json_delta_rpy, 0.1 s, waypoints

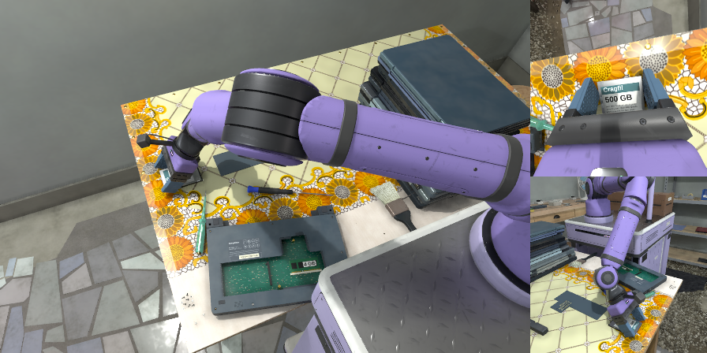R 771 485 21, 0 60 -80, 100 0 0, 69. Camera 214 472 798, 50 -24 -83, -39 -92 4

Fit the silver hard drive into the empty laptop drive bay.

{"arm": {"position": {"x": -0.3, "y": 0.6, "z": -1.3}, "rotation": {"roll": 0.2, "pitch": 0.2, "yaw": -0.1}, "grip": 0.63}}
